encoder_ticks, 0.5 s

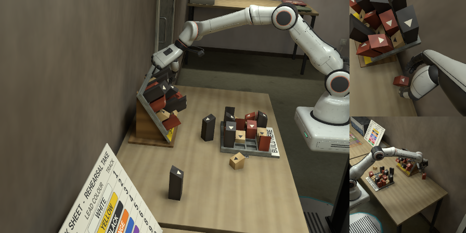R joints 18 43 69 21 46 -89, 824 -166 135, 12 -20 -97, 83 56 -1, 66, tips 21 23 177, 34 110 179, 9 110 178, -14 57 94, -31 55 85. Torso joints 508. Base. Camera 724 1580 814, 1 -90 -44, -100 -4 6
2253,2534,2834,2289,2575,1036,66,21,23,177,34,110,179,9,110,178,-14,57,94,-31,55,85,508,0,0,2048

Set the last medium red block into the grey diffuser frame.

2277,2681,2618,2283,2724,868,66,22,22,177,34,110,179,9,110,178,-14,57,94,-30,55,84,508,0,0,2048
